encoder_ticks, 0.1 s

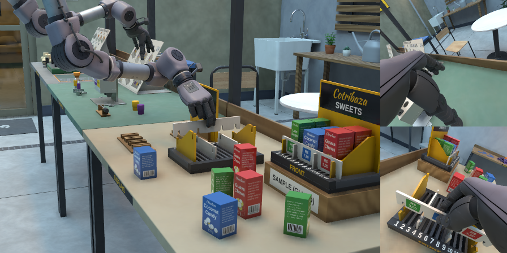R joints 4 14 75 -31 -78 119, 429 -514 109, 27 -16 -95, -31 -95 8, 0, tips 15 40 124, 21 55 126, 5 54 125, -12 43 56, -28 40 51. L joints 32 -13 74 147 64 -139, 687 98 252, 23 -4 -97, -83 -54 -17, 96, tips 15 12 123, 26 -105 124, 5 -106 125, -16 -106 122, -40 -102 103. Torso joints 652. Base. Camera -611 -1488 460, 68 69 -25, 71 -70 1
2093,2210,2900,1696,1158,3401,0,15,40,124,21,55,126,5,54,125,-12,43,56,-28,40,51,2407,1902,2895,3720,2772,468,96,15,12,123,26,-105,124,5,-106,125,-16,-106,122,-40,-102,103,652,0,0,2048

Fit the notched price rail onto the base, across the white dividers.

2093,2209,2892,1697,1167,3407,0,19,67,111,20,39,119,5,41,118,-12,43,56,-27,40,51,2407,1902,2895,3721,2772,468,96,15,12,123,26,-105,124,5,-106,125,-16,-106,122,-40,-102,103,652,0,0,2048
